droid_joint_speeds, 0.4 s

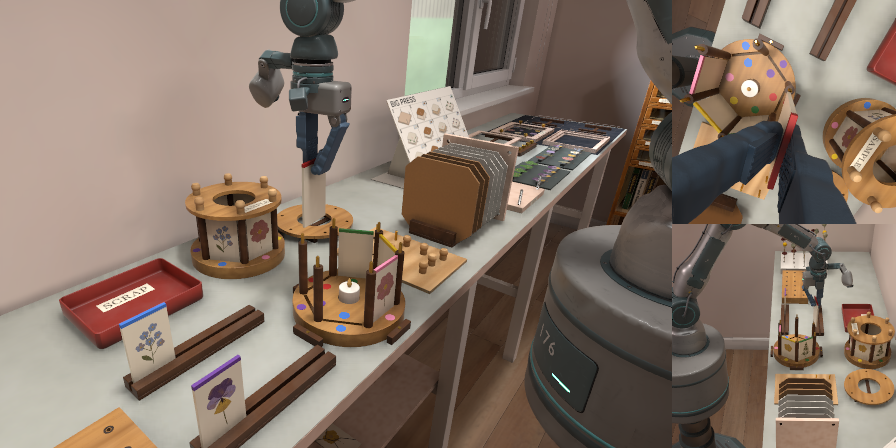R joints 25 26 101 0 53 100, 521 -230 255, 0 0 -100, 82 -57 0, 4. Torso joints 225. Base. Camera 530 488 496, -6 -90 -43, -100 6 2

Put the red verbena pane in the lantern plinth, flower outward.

[0.03, 0.03, 0.05, 0.00, -0.08, 0.24, 1.00, 0.000, 0.000, 0.000, 0.000]
